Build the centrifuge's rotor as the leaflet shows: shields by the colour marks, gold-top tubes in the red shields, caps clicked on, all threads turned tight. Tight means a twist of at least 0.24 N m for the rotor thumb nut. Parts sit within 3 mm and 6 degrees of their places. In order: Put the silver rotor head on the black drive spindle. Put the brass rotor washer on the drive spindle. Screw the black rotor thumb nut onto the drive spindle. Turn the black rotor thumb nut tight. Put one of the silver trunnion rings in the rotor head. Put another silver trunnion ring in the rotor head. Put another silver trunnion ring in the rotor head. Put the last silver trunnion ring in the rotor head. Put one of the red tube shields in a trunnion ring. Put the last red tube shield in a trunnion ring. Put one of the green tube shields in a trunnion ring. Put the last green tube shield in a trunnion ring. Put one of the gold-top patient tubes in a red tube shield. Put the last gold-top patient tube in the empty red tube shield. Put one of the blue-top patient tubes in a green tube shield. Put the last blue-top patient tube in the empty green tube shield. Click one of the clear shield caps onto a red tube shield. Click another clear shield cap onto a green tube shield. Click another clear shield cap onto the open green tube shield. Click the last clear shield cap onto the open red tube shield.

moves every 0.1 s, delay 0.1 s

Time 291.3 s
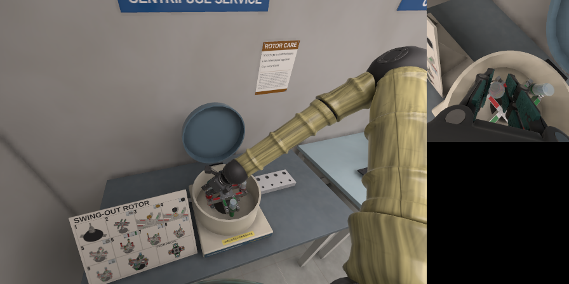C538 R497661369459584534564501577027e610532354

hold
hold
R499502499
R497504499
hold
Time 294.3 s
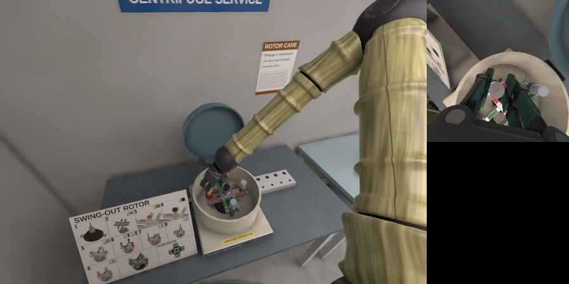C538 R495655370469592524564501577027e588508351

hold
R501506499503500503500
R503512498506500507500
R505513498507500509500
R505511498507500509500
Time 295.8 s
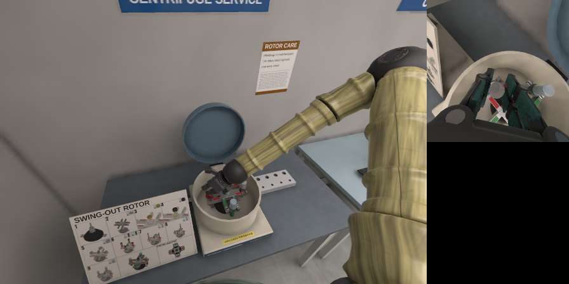C538 R497661369458584534564501577027e611532355

R498502500
R497503499
R498503499
hold
R499501500
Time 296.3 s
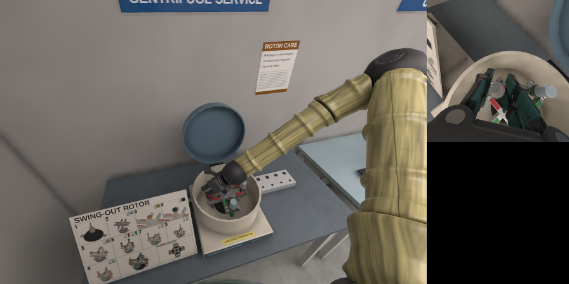C538 R496662369458584534564501577027e610533355

R498500501
R497500501
R498500501
R499501500499500499500
R499502500498500498500
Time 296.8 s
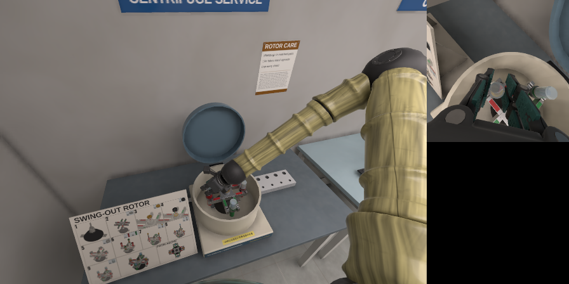C538 R496662369459585534564501577027e609533356

R498503500496500495500
R497505501494500493500
R496506501494500493500
R498507500495501493500
hold
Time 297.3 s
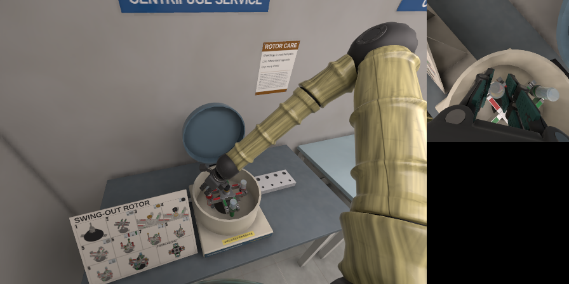C538 R495663370468591526564500577027e595521357

R500506499
R501506498499500500500
hold
hold
R501496498
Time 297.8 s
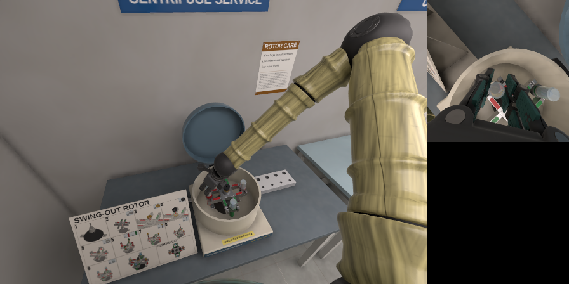C538 R495663370469592525564500577027e589517357

R502487499
R501481500
R500482500
R499489500
hold
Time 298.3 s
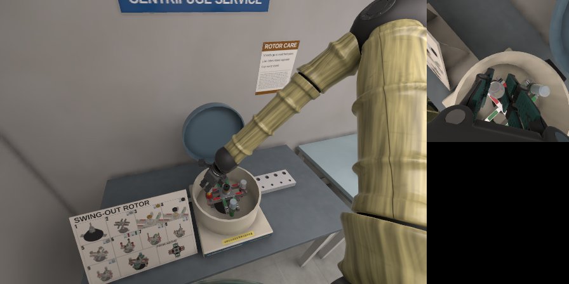C538 R495656370470592525564501577027e587509352

hold
hold
hold
hold
hold
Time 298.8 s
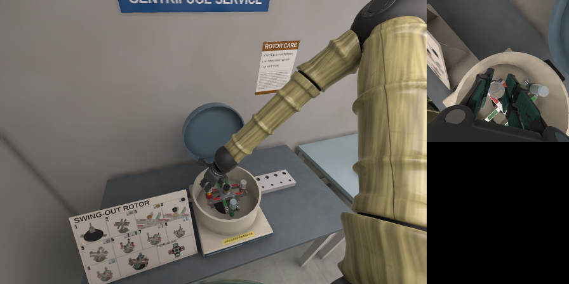C538 R495656370470592525564501577027e587507351

hold
R502506499503500503500
R503511497506500507500e552549510
R505512498507500509500e560559508
R506511498507500509500e551554504
Re531533501
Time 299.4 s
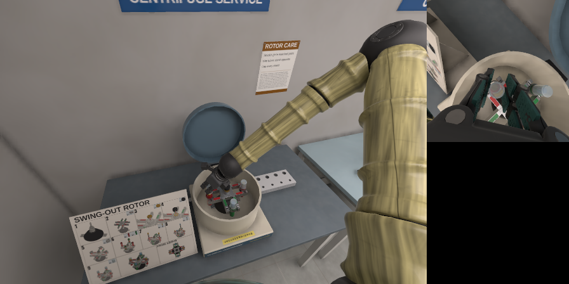C538 R496659369463588530564500577027e602523354

R499501498
hold
R500500499
hold
R500500500500500501500
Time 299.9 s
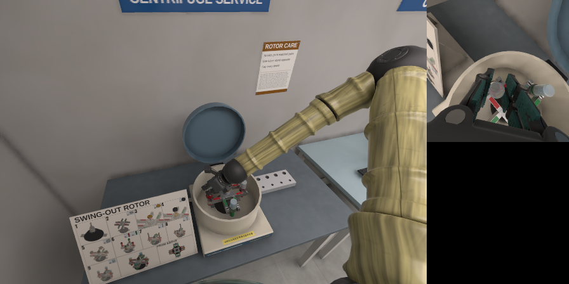C538 R497661369459585534564500577027e611531355

hold
hold
hold
hold
R499502500
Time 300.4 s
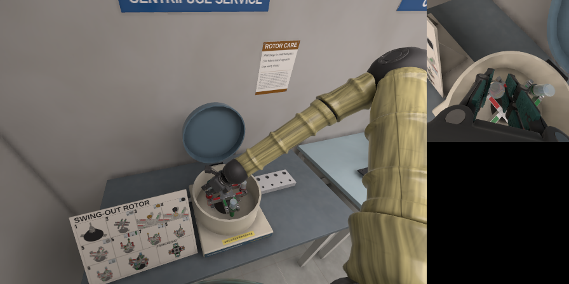C538 R497661369458585534564501577027e611532354

R498503499
R498503499
R499502500
R499501501
R498501501
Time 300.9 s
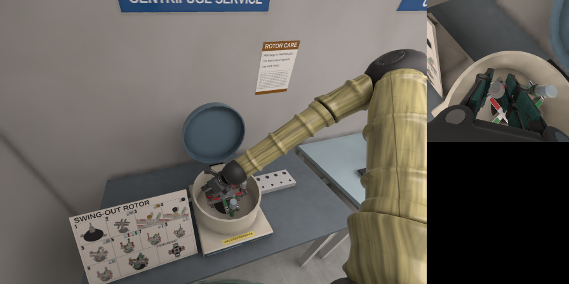C538 R496662369458584534564501577027e610533355

hold
R498501501
R498501501500500499500
R498502501499500498500
R497504501496500495500
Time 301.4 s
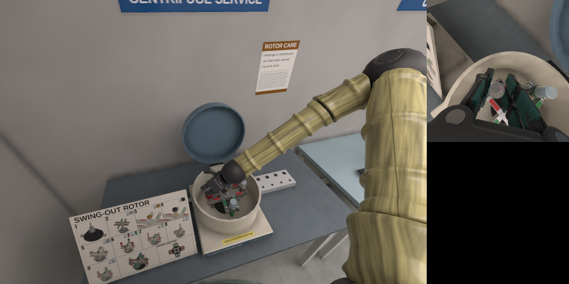C538 R496662369459585533564501577027e608532356

R497505501494500493500
R496506500494500493500
R497507499495500494500
R499507499
hold
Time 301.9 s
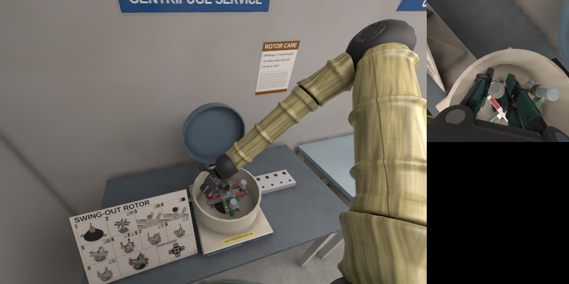C538 R495663370469591526564500577027e591518357

R501506499499500500500
hold
R500506499
R500505499
R501497499
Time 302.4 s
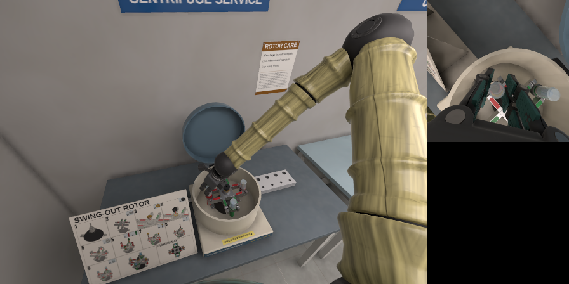C538 R495663370469592525564501577027e589517357

R501487499
R500481499
R500481499
R500489500
R500497501
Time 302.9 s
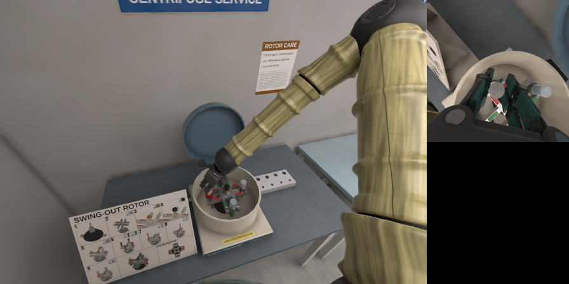C538 R495656370469592525564501577027e588509352

hold
hold
hold
hold
hold
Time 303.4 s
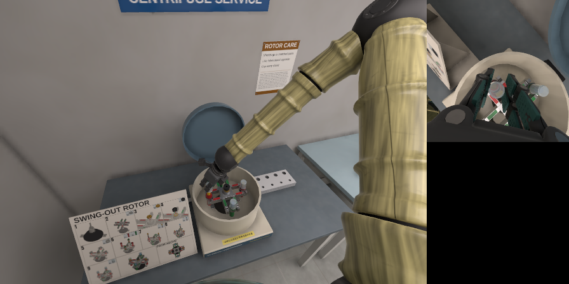C538 R495655370469592525564501577027e588508351

hold
R501505498503500503500
R502510496506500507500
R505512497507500509500
R506511498507500508500
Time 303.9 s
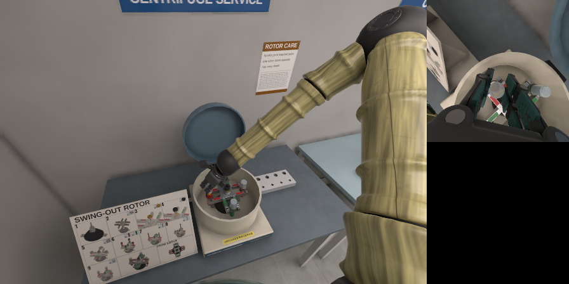C538 R496658369466590528564500577027e598517354

R502506498504501505500
hold
hold
R500500500
hold
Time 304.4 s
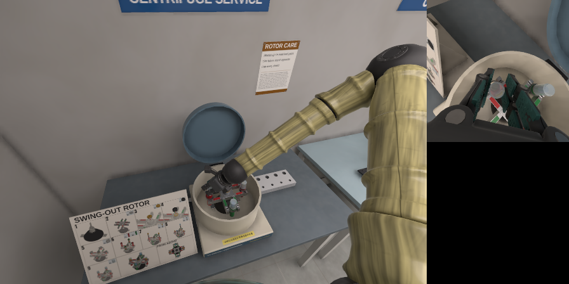C538 R497660369459585534565501576027e610531355

R500500500
R498500499
hold
hold
hold
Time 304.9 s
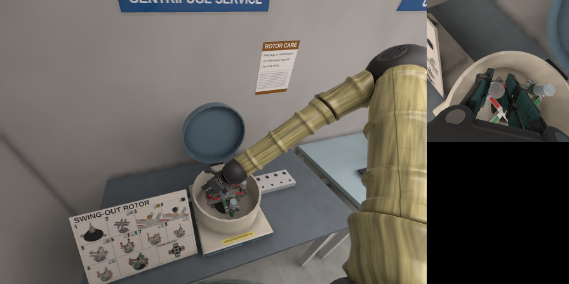C538 R497661369459585534564501576027e609531355

R499502500
R498503500
R498503500
R499502500
R499501500
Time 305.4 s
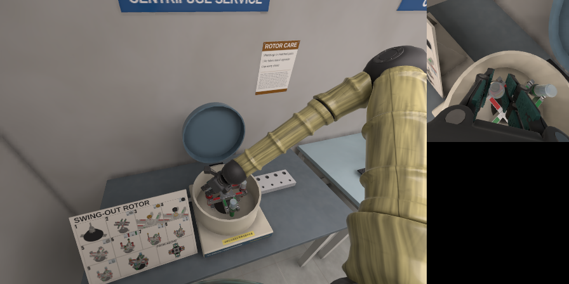C538 R496662369459585534564501576027e609532355

R498500501
R497500501
hold
R499501500
R499502501499500498500
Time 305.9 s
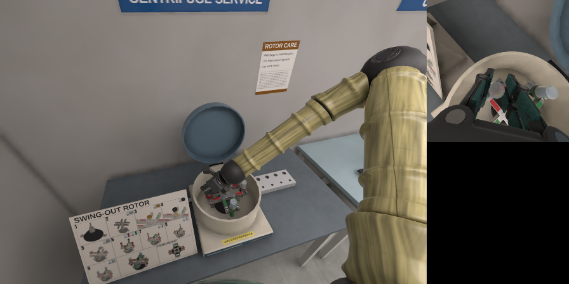C538 R495662369459585534564501576027e608532356

R498503501496499495500
R497503501494499493500
R497503501494500493500
R498503500495500493500
hold
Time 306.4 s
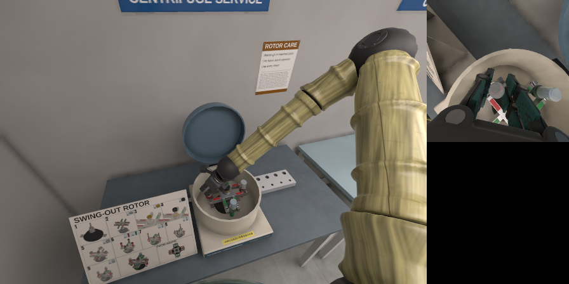C538 R495664370466590527564501577027e595522357

hold
hold
hold
hold
R500503500
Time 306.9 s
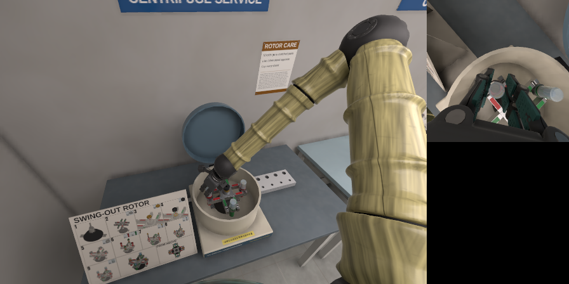C538 R495664370469592525564501577027e588518357

R501507500
R502508500
R502509500
hold
R501508500
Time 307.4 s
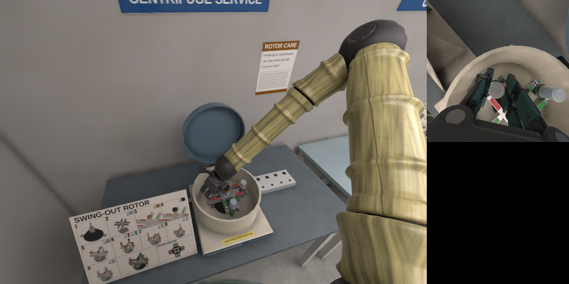C538 R495666370469592525564501577027e589520358

R501502500
R501496500
R500495500
hold
hold
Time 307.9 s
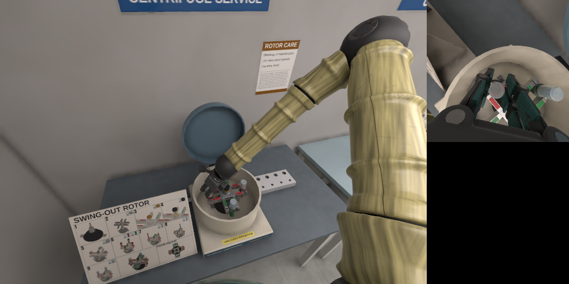C538 R495664370469592525564501577027e589518357

hold
hold
hold
hold
hold
hold
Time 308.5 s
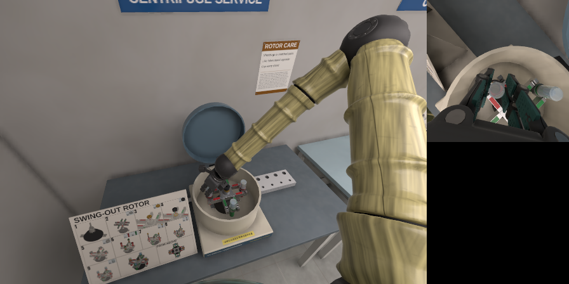C538 R495664370469592525564501577027e589518357

R500502500
R500504500500501500518
hold
R499501500500500500500
R499500500
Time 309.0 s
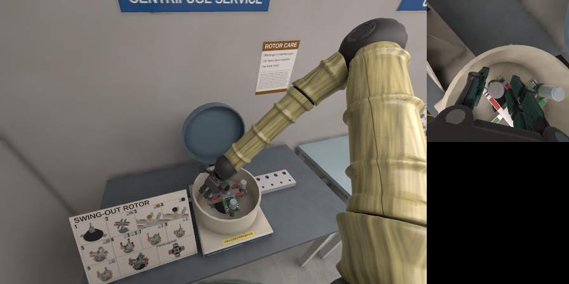C538 R495665370469592525565501576045e589519358

R500497499
R503487497e504487491
R506474494e504473482
R503463492e498460475
R496456490e489452470
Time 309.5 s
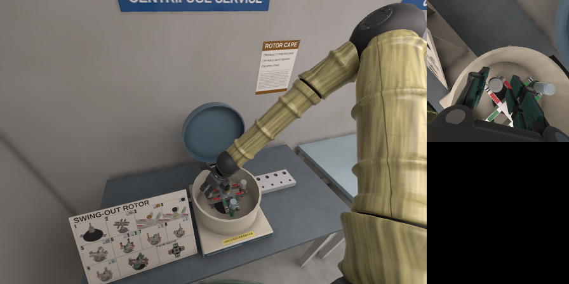C538 R497658368469592525564501576045e590513354

R486457489e477451470
R477460488e468454472
R470468484e464464478
R465474480e465473484
R464479478e467479487
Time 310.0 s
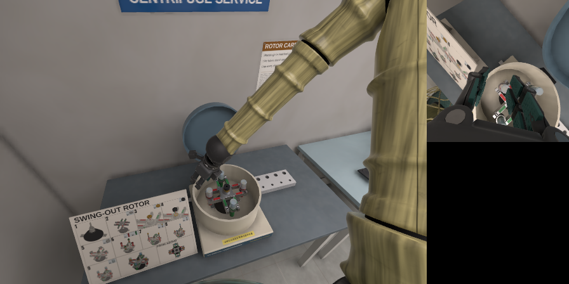C538 R488638363469592525565500576045e579490339

R465481478e469482488
R471485481e475487491
R479490486499499500500e483492494
R489496493e492497498
R497499498e499500500
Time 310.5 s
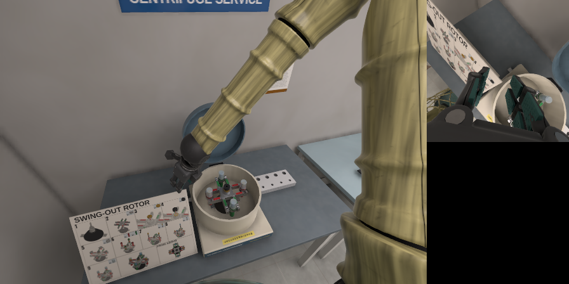C538 R472629352470592525564500577045e563481334

Re501500500
hold
hold
hold
hold
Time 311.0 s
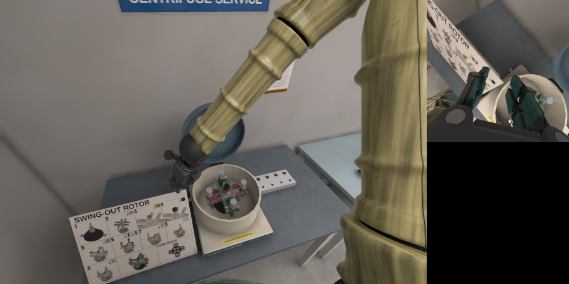C538 R471629352470592524564501577045e563481333

hold
hold
hold
hold
hold
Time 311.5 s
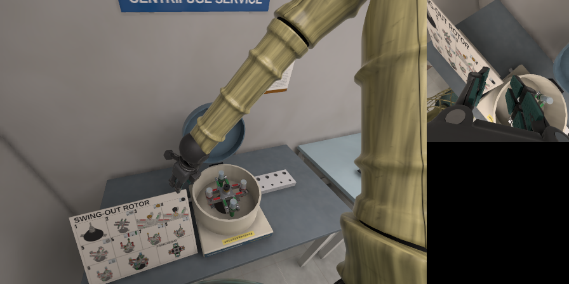C538 R471629352470592524564501577045e563481333

hold
hold
hold
hold
hold
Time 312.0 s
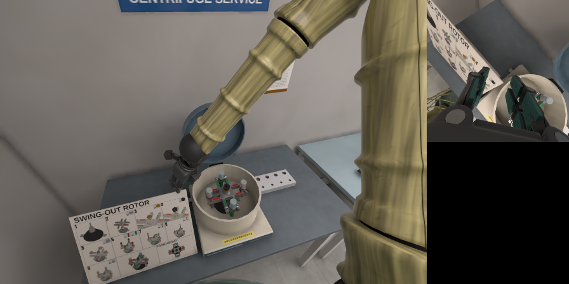C538 R471629352470592524564501577045e563481333

done
